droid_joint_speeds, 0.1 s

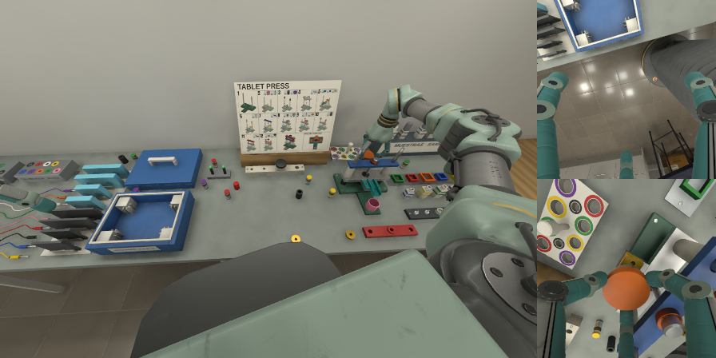R joints 80 62 -92 50 -115 94 -25, 502 -607 147, 0 1 -100, -96 26 0, 51, tips 0 -34 146, 30 17 146, -29 17 146. L joints 132 67 -96 122 -111 138 -83, 329 329 451, 0 0 -100, 0 -100 0, 142, tips 0 82 147, 71 -41 147, -71 -41 147. Torso joints 469. Base. Camera 98 -25 679, 59 -20 -78, -31 -95 0

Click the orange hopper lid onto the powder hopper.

[-0.09, -0.01, 0.03, 0.00, 0.04, -0.09, 0.05, 0.74, 0.000, 0.034, -0.019, -0.028, -0.016, -0.012, 0.015, -0.014, -0.013, 0.00, 0.00, 0.00, 0.00, 0.00, 0.00, 0.00, 0.00, 0.000, 0.000, 0.000, 0.000, 0.000, 0.000, 0.000, 0.000, 0.000, 0.000, 0.000, 0.000, 0.00]
